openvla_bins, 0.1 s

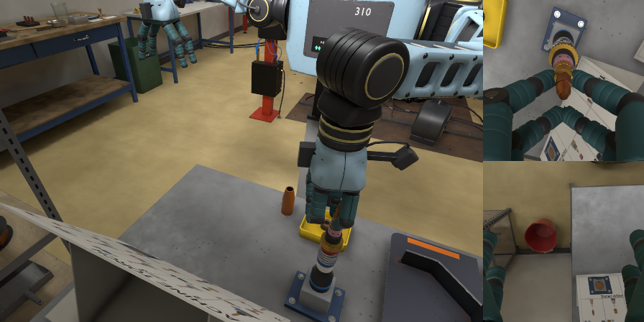R -186 -261 707, 1 81 59, 88 28 -39, 112, tips 19 -66 131, 19 66 131, -19 66 131, -19 -66 131. L 122 81 422, 0 81 59, -13 59 -80, 7, tips 19 11 130, 19 -12 131, -19 -5 127, -19 4 127. Base. Camera 554, 0 -81 -59

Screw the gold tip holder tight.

128 128 128 128 128 128 255 128 128 128 128 128 128 128 128 128 128 128 128 130 127 130 128 160 152 0 128 128 128 128 128 128 128 128 128 128 128 128 128 128 128
